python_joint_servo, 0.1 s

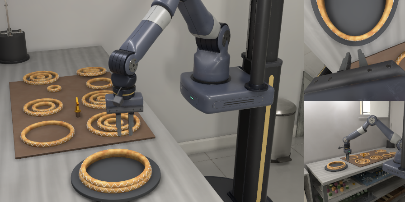R joints -38 55 63 0 61 -43, 508 347 84, 1 0 -100, 99 -16 1, 24. Torso joints 526. Base. Camera 808 1578 725, -28 -88 -39, -95 30 0
arm.servo_j([-0.658, 0.963, 1.103, 0.000, 1.067, -0.752])
arm.gripper.move(0.024)
torso.move(0.526)
base.move(0.000, 0.000, 0.000)

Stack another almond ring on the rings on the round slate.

arm.servo_j([-0.554, 0.914, 1.202, 0.000, 1.018, -0.762])
